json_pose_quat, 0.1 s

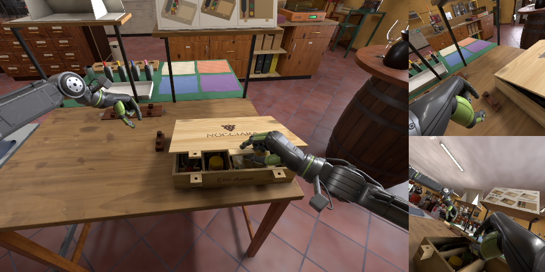R 431 -160 180, 47 67 -57, 54 29 79, 5, tips 15 33 124, 16 61 126, 6 43 74, -10 40 66, -21 39 60. L 638 184 156, -12 -36 -93, -94 33 0, 17, tips 15 -24 124, 15 -69 125, 6 -43 74, -10 -40 66, -21 -39 60. Base. Head -6 42. Camera 105 -9 545, 74 -8 -67, -10 -99 0
{"right": {"position": [0.431, -0.160, 0.180], "rotation": [0.078, 0.384, 0.799, 0.456], "gripper": 0.005, "thumb": [0.015, 0.033, 0.124], "index": [0.016, 0.061, 0.126], "middle": [0.006, 0.043, 0.074], "ring": [-0.010, 0.040, 0.066], "little": [-0.021, 0.039, 0.060]}, "left": {"position": [0.638, 0.184, 0.156], "rotation": [0.157, 0.569, -0.800, 0.111], "gripper": 0.017, "thumb": [0.015, -0.024, 0.124], "index": [0.015, -0.069, 0.125], "middle": [0.006, -0.043, 0.074], "ring": [-0.010, -0.040, 0.066], "little": [-0.021, -0.039, 0.060]}, "base": [0.000, 0.000, 0.000], "head": [-0.103, 0.734]}

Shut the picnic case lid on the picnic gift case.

{"right": {"position": [0.429, -0.160, 0.171], "rotation": [0.092, 0.377, 0.800, 0.457], "gripper": 0.003, "thumb": [0.015, 0.034, 0.124], "little": [-0.021, 0.040, 0.060]}, "left": {"index": [0.015, -0.070, 0.125]}}
